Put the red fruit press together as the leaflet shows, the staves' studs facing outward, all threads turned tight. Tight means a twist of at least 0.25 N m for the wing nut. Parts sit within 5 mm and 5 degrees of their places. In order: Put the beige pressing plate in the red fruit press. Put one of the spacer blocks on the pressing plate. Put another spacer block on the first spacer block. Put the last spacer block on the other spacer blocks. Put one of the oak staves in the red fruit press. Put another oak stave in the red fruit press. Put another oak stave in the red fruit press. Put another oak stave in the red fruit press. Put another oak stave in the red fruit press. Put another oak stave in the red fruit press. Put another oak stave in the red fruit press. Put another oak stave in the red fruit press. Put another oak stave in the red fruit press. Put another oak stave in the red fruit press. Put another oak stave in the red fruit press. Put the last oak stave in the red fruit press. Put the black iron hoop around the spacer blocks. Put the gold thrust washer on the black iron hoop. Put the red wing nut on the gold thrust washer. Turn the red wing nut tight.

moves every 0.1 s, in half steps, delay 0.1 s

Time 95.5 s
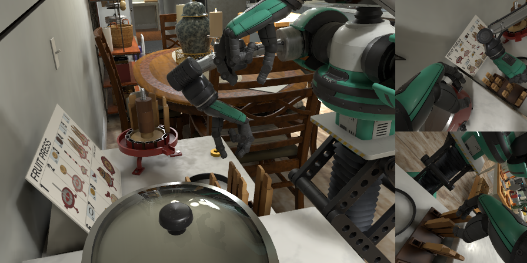C525 R523599431504597474597502524024t515528625i524566626m507567626r490540566l478539560e529558509 L526543393500600500598500480033t515477624i523429626m506429625r490460566l478461559e609541350

hold
R503512501
R503526501
R503536501
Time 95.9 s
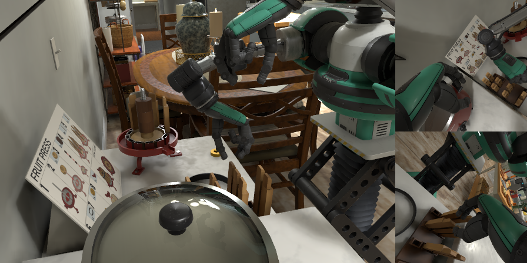C525 R523601431504597474597503524024t515528625i524566626m507567626r490540566l478539560e529558509 L526543393500600500598500480033t515477624i523429626m506429625r490460566l478461559e609541350

R500538500
R500534500
R500524500t500503500i500496500m500497500
R500512500t500506500i500494500m500494500
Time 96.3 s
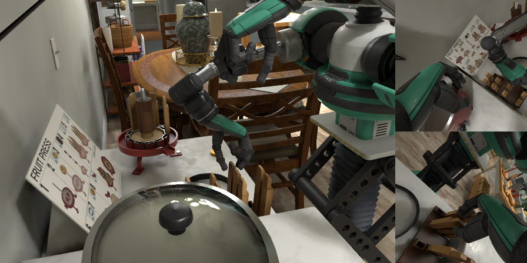C525 R523609431504597474597503523024t515528625i524566626m507566626r490540566l478539560e530562509 L526543393500600500598500480033t515477624i523429626m506429625r490460566l478461559e609541350

Ri500494500e500494500
Rt500505500i500494500m500494500
Rt500505500i500494500m500494500
Rt500505500i500493500m500494500
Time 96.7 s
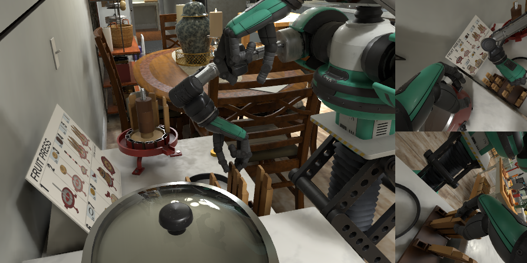C525 R523610431504597474597503523010t515534625i524558626m507559626r490540566l478539560e530562509 L526543393500600500598500480033t515477624i523429626m506429625r490460566l478461559e609541350

Rt500500499i500498499m500494499
Rt501508497i499495498m499497498l501500499
Rt502517494i498493497m499495496r500500497l501501497
Rt502523491i498491496m499493495
